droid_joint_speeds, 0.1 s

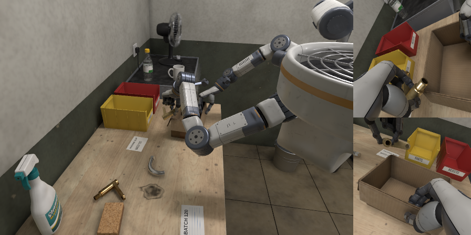R joints 106 6 -147 72 -159 -20 -54, 506 59 997, -25 30 -92, 74 68 2, 7, tips 16 37 123, 21 59 125, 4 59 125, -13 58 122, -27 57 109. L joints 41 46 -25 103 46 -83 14, 515 249 1059, 3 8 -100, -98 21 -1, 7, tips 15 -32 123, 16 -63 124, 6 -45 63, -10 -42 56, -22 -42 51. Torso joints 674. Camera -211 789 1587, 67 -52 -53, -60 -80 2

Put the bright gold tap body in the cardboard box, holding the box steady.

[-0.07, -0.25, -0.03, -0.27, 0.05, -0.06, 0.14, 1.00, 0.000, 0.000, 0.000, 0.000, 0.000, 0.000, 0.000, 0.000, 0.000, 0.000, 0.000, 0.000, 0.000, 0.000, 0.000, 0.26, -0.42, -0.29, 0.05, -0.20, -0.27, 0.25, 1.00, 0.000, 0.000, 0.000, 0.000, 0.000, 0.000, 0.000, 0.000, 0.000, 0.000, 0.000, 0.000, 0.000, 0.000, 0.000, 0.000]
